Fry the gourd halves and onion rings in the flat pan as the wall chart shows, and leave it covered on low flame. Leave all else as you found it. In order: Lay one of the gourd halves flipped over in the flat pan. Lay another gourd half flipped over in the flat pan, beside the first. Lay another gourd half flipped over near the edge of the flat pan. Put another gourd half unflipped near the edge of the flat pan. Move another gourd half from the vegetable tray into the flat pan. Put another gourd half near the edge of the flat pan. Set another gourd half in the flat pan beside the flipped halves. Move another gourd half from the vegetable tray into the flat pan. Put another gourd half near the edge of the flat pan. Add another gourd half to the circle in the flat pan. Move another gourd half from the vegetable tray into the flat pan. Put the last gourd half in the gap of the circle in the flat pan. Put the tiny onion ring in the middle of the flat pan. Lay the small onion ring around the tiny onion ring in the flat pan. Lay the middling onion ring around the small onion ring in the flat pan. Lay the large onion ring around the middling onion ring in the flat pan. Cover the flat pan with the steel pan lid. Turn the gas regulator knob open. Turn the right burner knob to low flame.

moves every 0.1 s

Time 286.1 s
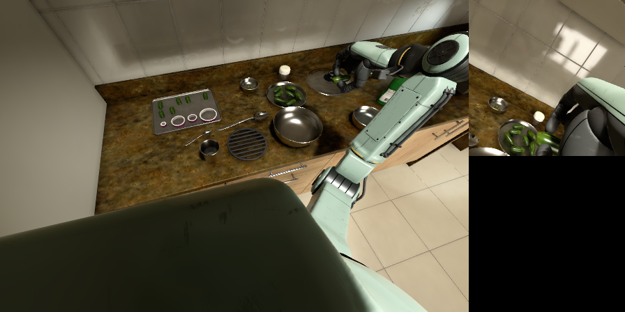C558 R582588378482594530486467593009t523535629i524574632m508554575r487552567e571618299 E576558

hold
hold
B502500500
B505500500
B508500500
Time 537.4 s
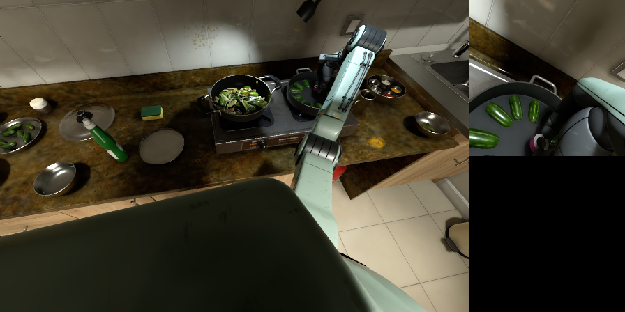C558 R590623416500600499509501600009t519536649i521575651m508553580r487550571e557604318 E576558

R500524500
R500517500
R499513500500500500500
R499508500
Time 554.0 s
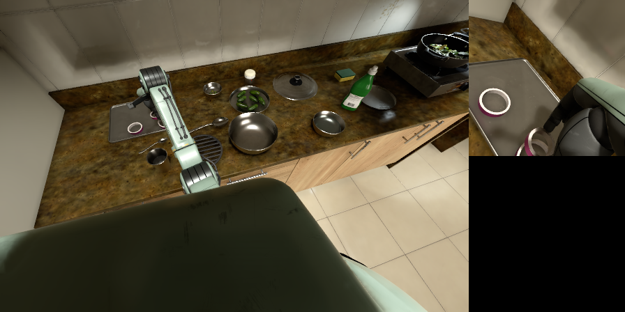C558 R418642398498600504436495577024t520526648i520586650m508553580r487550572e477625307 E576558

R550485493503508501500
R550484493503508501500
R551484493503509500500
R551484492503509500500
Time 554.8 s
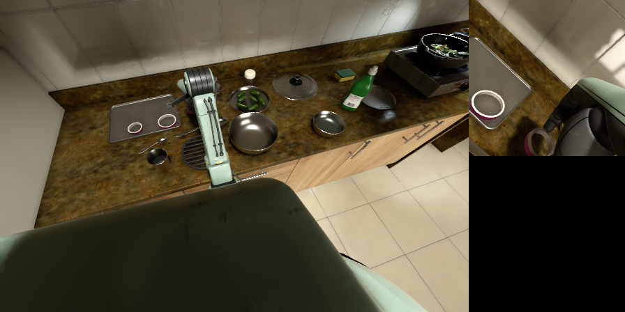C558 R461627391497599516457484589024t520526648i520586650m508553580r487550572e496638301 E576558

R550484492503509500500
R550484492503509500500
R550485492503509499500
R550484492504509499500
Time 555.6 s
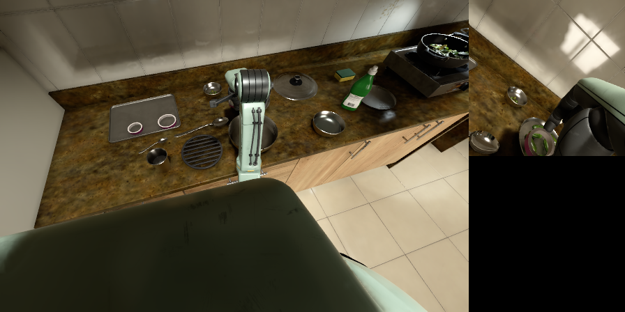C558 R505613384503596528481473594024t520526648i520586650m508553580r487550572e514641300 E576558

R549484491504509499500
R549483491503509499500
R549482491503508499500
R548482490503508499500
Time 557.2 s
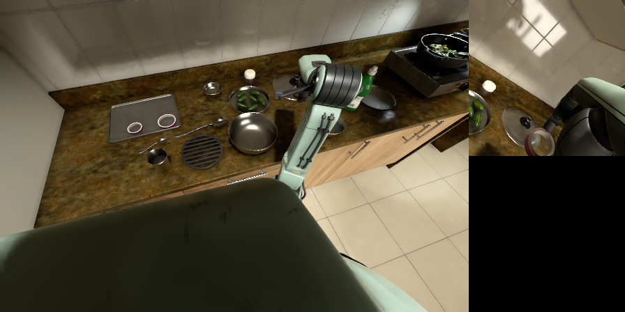C557 R555594374516591537509461592024t520526648i520586650m508553580r487550572e540636302 E576558

B510500500
B513500501
B516500501
B519500501
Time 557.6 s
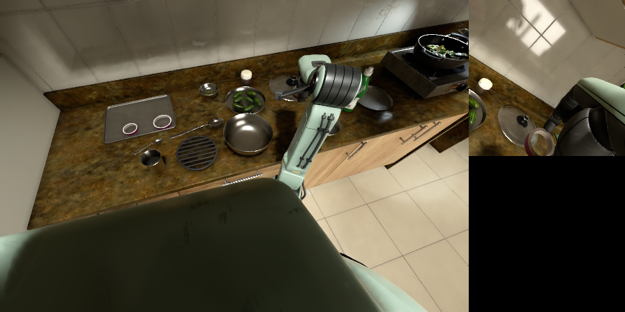C558 R555594374516591537509461592024t520526648i520586650m508553580r487550572e539636302 E576558

B523500501
B526500502
B529500502
B532500502
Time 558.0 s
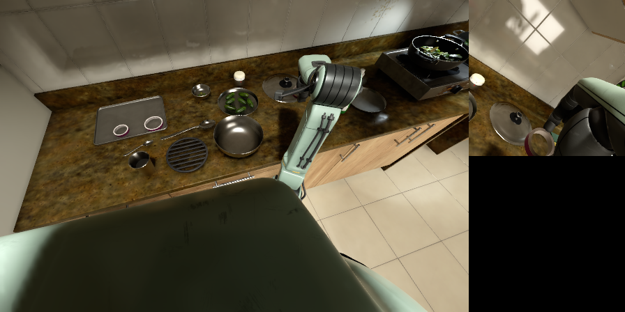C558 R555594374516591537509461592024t520526648i520586650m508553580r487550572e538636301 E576558

B535500502
B538500503
B540500503
B543500503
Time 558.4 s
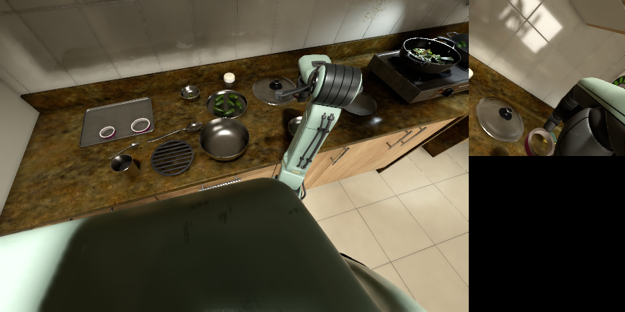C558 R555594374516591537509461592024t520526648i520586650m508553580r487550572e537636301 E576558

Rt501505499i500495499 B546500503
B548500503
B550500503
B552500503
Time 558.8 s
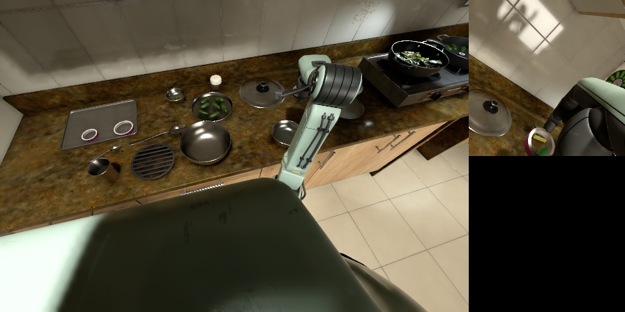C558 R555594374516591537509461592024t520527648i520585650m508553580r487550572e537636301 E576558

B555500503
B557500503
B559500504
B560500504
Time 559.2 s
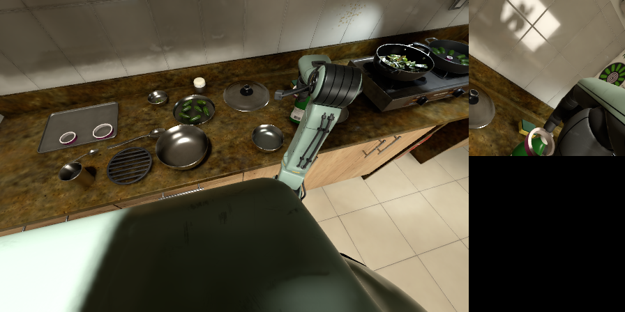C558 R555594374516591537509461592024t520527648i520585650m508553580r487550572e536636301 E576558

B562500504
B563500504
B564500504
B565501504
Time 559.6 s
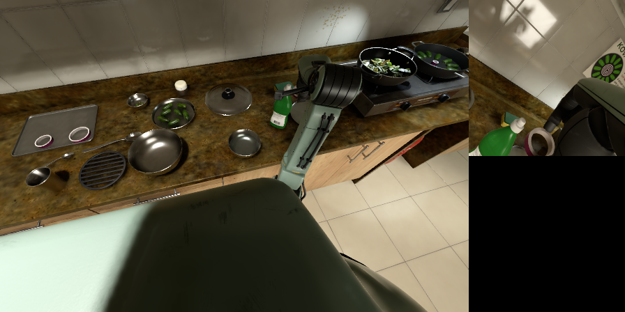C558 R555594374516591537509461592024t520527648i520585650m508553580r487550572e536636301 E576558

B566501504
B566500503
B567500502
B568500504
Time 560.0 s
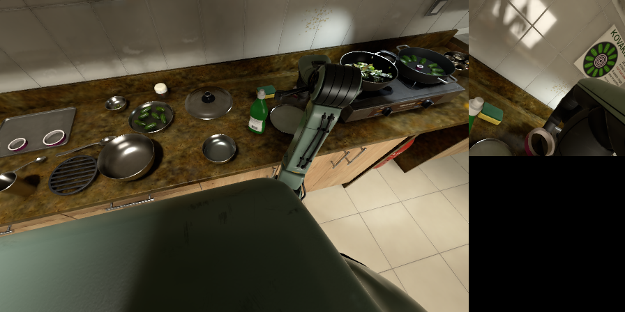C557 R555594374516591537509461592024t520527648i520585650m508553580r487550572e536636301 E576558

B568500504
B568500504
B568501505
B567501505
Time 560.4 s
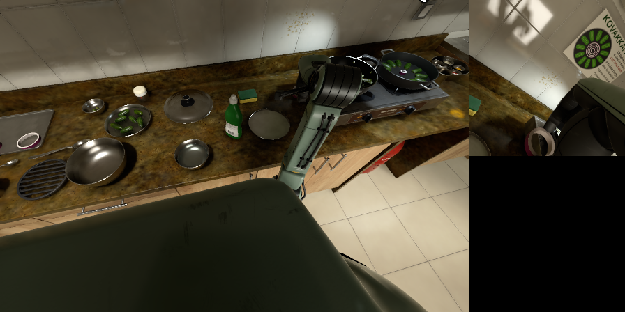C558 R555594374516591537509461592024t520527648i520585650m508553580r487550572e536636301 E576558

B566500502
B566500501
B566500504
B565500505
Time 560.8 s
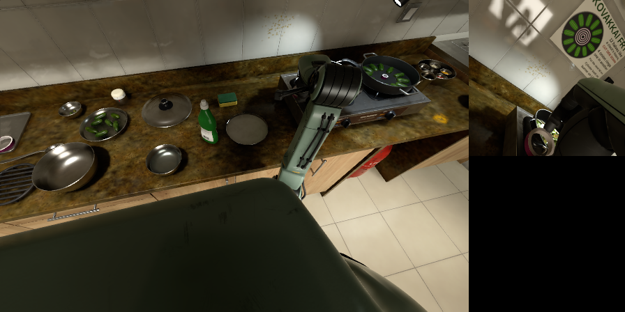C557 R555594374516591537509461592024t520527648i520585650m508553580r487550572e536636301 E576558

B563500504
B561500504
B560500504
B559500504
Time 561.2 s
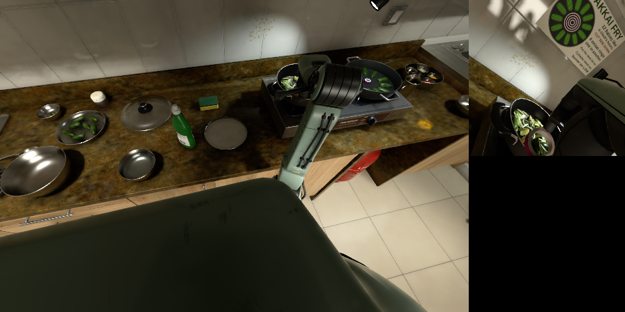C557 R555594374516591537509461592024t520527648i520585650m508553580r487550572e537636301 E576558

B558500504
Rt499505500 B556500503
B553500503
B551500503
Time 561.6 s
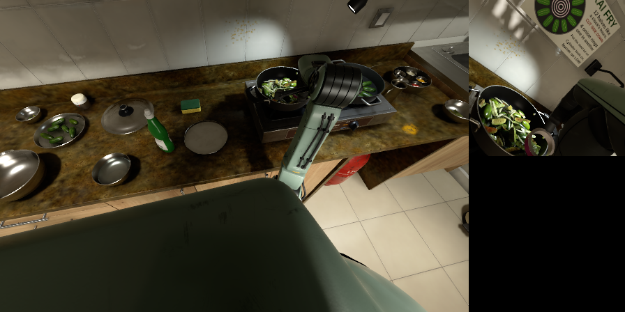C558 R555594374516591537509461592024t519526649i520585650m508553580r487550572e537636301 E576558

B549500503
B546500503
B544501503
B542501503
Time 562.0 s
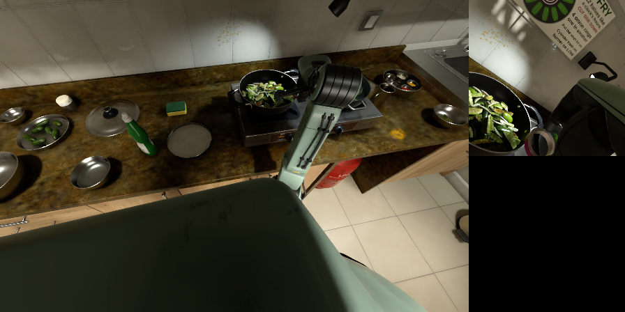C558 R555594374516591537509461592024t519526649i520585650m508553580r487550572e539636302 E576558

B539500501
B536500500
B533500501
B530500502
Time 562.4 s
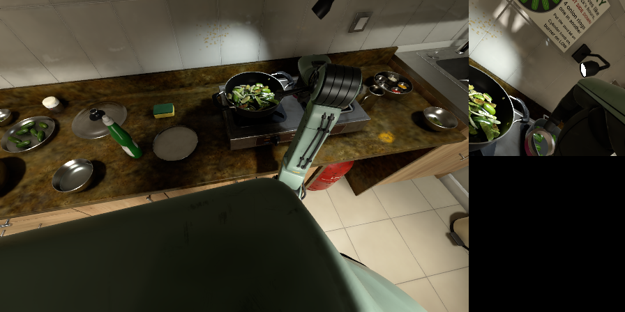C558 R555594374516591537509461592024t519526649i520585650m508553580r487550572e538636301 E576558

B526500501
B523500501
B521500501
B518500501
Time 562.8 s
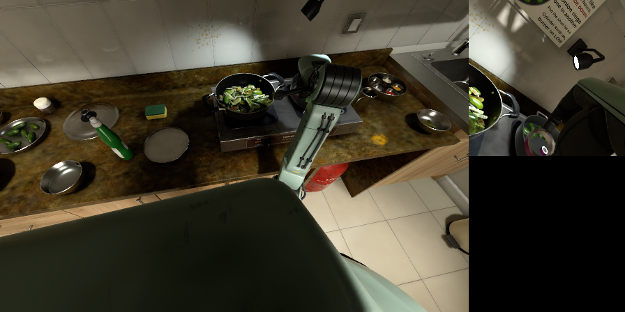C558 R555594374516591537509461592024t519526649i520585650m508553580r487550572e540636302 E576558

B514500501
B510500501
B507500501
B504500500
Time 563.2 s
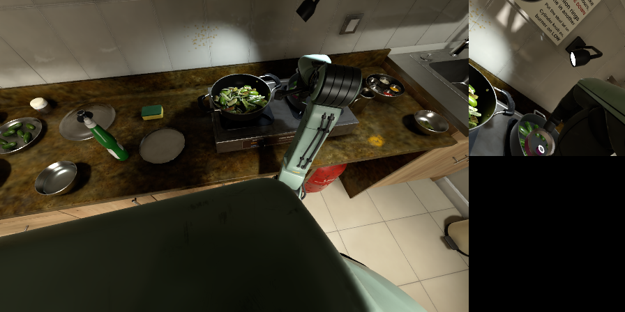C558 R555594374516591537509461592024t519526649i520585650m508553580r487550572e539636302 E576558

hold
hold
hold
R510505513497500501500
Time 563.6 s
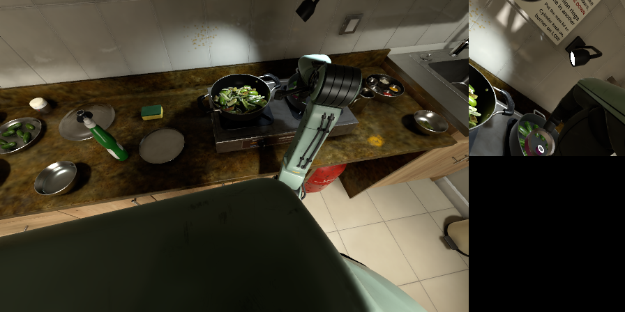C558 R555594374516591537509461592024t519526649i520585650m508553580r487550572e540636302 E576558

R522511528493500502500
R529515536491499503500
R531516539491499504500
R530515538491499504500
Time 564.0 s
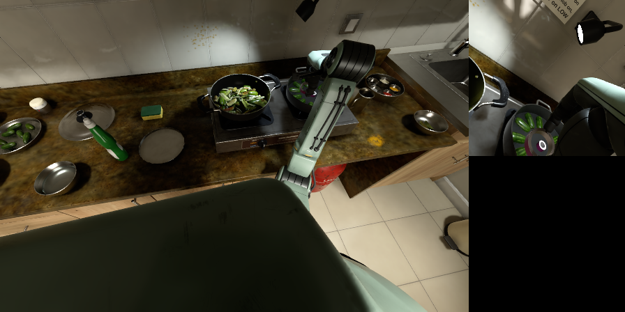C558 R568602390510597523509476597024t519526649i520585650m508553580r487550571e545629307 E576558

R528514536492499503500
R528514534492500503500
R526514532493500503500
R524513531494499503500
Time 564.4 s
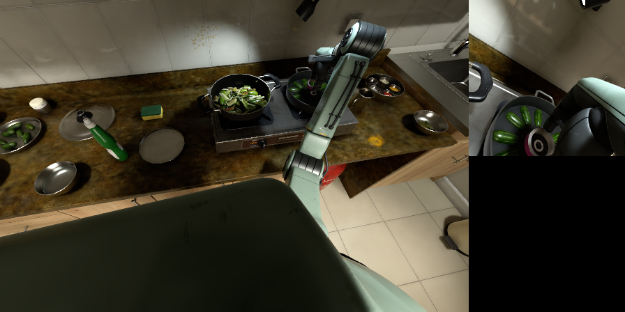C558 R579608404504599510509489599024t519526649i520585650m508553580r487550571e552617313 E576558

R522512528494499502500
R521512525495500502500
R520512524495500502500
R518514521496500501500
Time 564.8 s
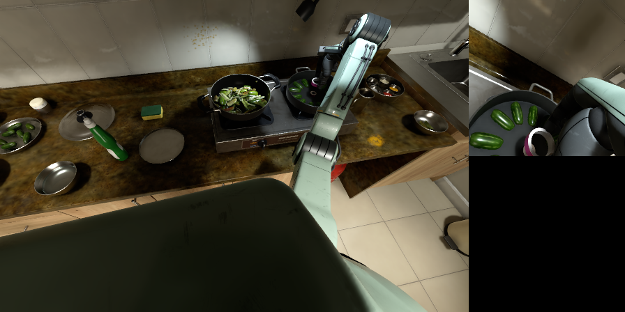C558 R587613414501600502508498600024t519526649i520585650m508553580r487550571e556604319 E576558

R511519513498500500500
R504521505500500500500
R501513501
hold
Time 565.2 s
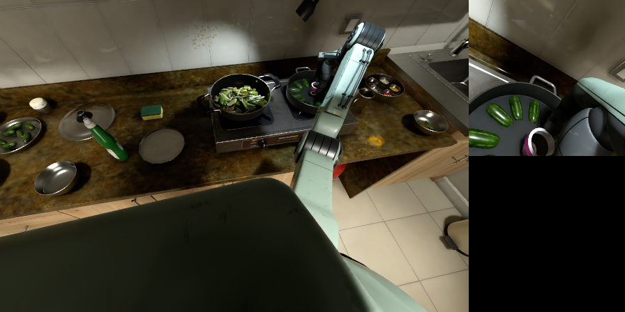C558 R590621418500600499508501600024t519526649i520585650m508553580r487550571e557603320 E576558

hold
hold
R499509501
R499519502
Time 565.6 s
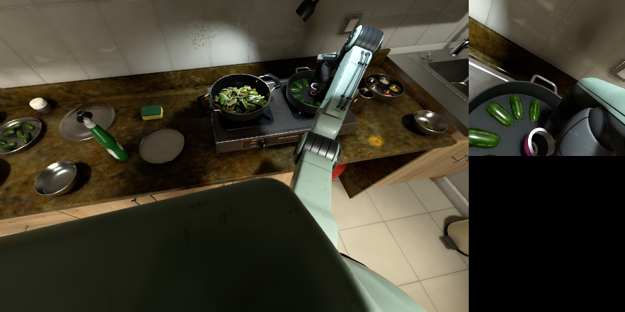C557 R590623418500600500508500600024t519526649i520585650m508553580r487550571e557604319 E576558

R499520501
R500515501
R500511500t501505499
R500508500
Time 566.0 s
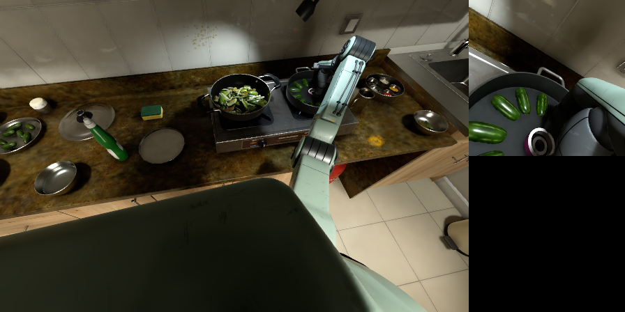C558 R590629418500600500508500600024t519526649i520585650m508553580r487550571e556607318 E576558

hold
hold
R500500499
hold
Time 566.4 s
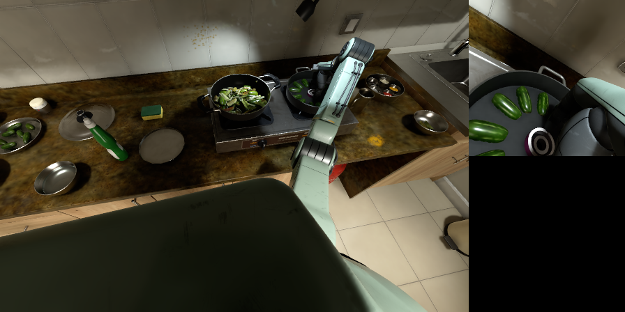C558 R590630418500600500508500600024t520526649i520585650m508553580r487550571e556607318 E576558

Rt500504499i500497499
R500500500t500501500i500499500
Rt500499500i500501500
hold
Rt500499500
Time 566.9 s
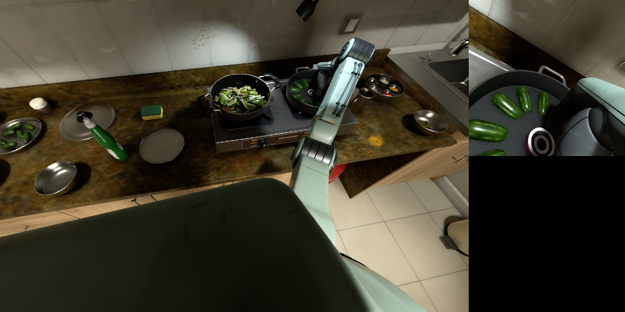C558 R590631418500600500508500600026t520525649i519587650m508553580r487550571e556607318 E576558

Rt500499500i500501500
Rt500497500i500503500
Rt500493500i500507500m500500503r500499502
Rt500490500i500509500m500499506r500499505
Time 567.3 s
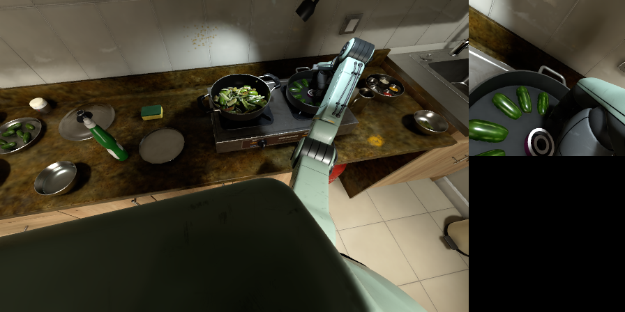C558 R590631418500600500508500600033t520520649i519592650m508553582r487549573e556607318 E576558

Rt500489500i500511500m500500507r500499506
Rt500492500i500508500m500500506r500500505
Rt500495500i500505500r500500503
Rr500500502
hold
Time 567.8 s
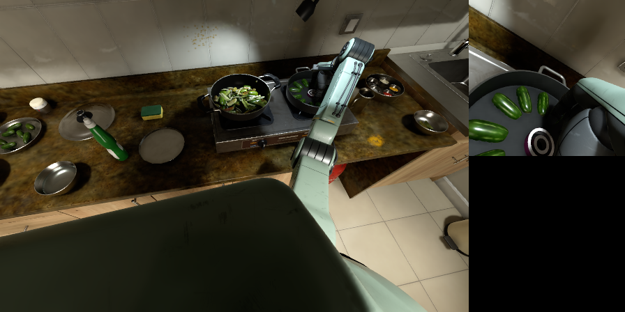C558 R590631418500600500508500600047t520511649i519602650m508553589r487548579e556607318 E576558

R500499500
R500492500
R500483500
R500472500
